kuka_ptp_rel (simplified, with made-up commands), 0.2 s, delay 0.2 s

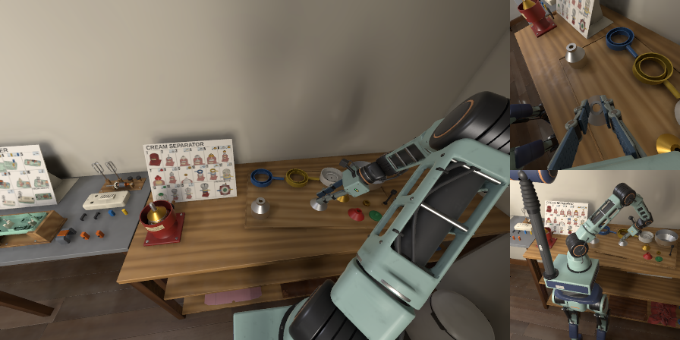R joints 56 45 16 97 27 56 51, 472 -209 153, 22 54 -81, 93 -38 0, 27. Torso joints 418. Base. Camera 3 126 761, 74 -8 -67, -11 -99 0

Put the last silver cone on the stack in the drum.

PTP_REL {A1 -2.43, A2 -3.74, A3 1.93, A4 5.89, A5 2.87, A6 -3.94, A7 1.29}
GRIP(21.0)
SET_torso({t1 0.8})
